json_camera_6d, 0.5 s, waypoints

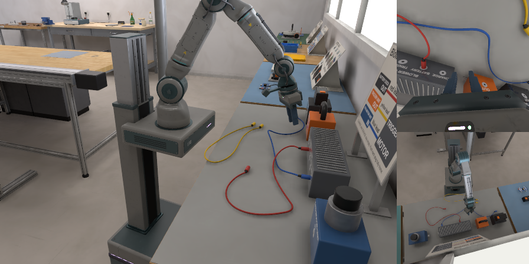R 381 -47 1161, 28 89 37, -11 -35 93, 28. Base. Camera 566, 0 -90 -43
{"arm": {"position": [0.381, -0.047, 1.161], "rotation": [-0.955, 0.297, 0.002, -0.108, -0.354, 0.929], "gripper": 0.028}, "base": [0.000, 0.000, 0.000]}

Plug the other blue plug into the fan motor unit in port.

{"arm": {"position": [0.433, -0.114, 1.312], "rotation": [-0.709, 0.513, -0.484, -0.634, -0.163, 0.756], "gripper": 0.028}, "base": [0.000, 0.000, 0.000]}
